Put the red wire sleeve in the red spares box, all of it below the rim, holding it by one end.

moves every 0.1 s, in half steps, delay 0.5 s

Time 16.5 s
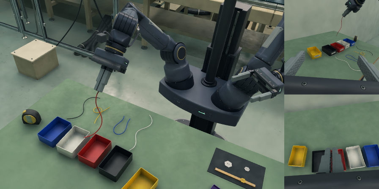C541 R469636412464572440414500551003e492619522 L595644430405514471471500596110e672609517

R503534505500490500500e480512517
R503544505500492500500e482512518
R503554505500490500500
R499558504501490498500
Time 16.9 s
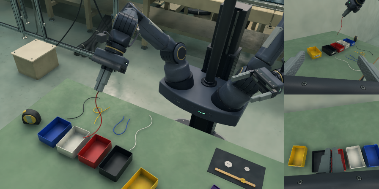C541 R469637412465572440414500550003e492619522 L595644430405514471471500596110e672609517

R495562505501490498500
R491562504501490498500
R487564502502490501500
R481564501502492501500
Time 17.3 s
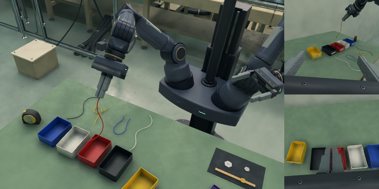C541 R469645413468572438411500545003e489621525 L595644430405514471471500596110e672609517

R481562501502494499500
R482562499
R488562497
R493562494502498501500
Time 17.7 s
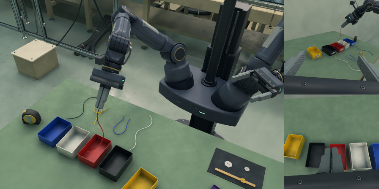C541 R468659413474572436408500538003e484625528 L595644430405514471471500596110e672609517

R498562491
R503560488502498499500
R506560487
R506558485
